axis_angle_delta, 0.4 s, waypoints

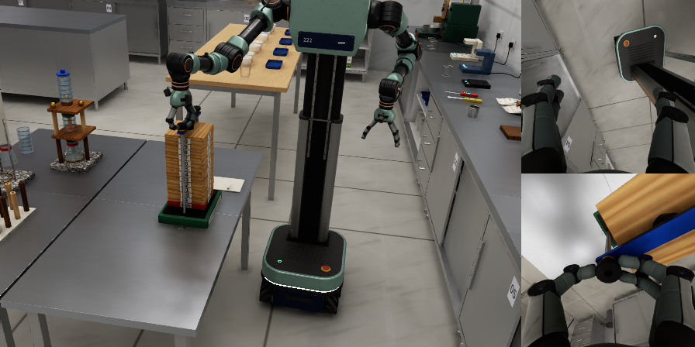R 619 -451 404, 0 0 -100, -90 43 0, 27, tips 0 -23 130, 12 21 131, -12 20 131. L 125 281 251, 0 0 -100, -27 -96 0, 126, tips 0 75 145, 12 -74 147, -12 -74 147. Base. Camera 2212 133 1085, -88 -16 -45, -20 98 4

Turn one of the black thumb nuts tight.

right position: -0.1 0.0 0.0; rotation: 0.01 0.02 -1.00 7.1; gripper: 2.5; thumb: 0.0 -0.1 -0.1; index: 0.0 -0.6 0.0; middle: 0.0 -0.3 -0.1
left position: 0.0 0.0 0.0
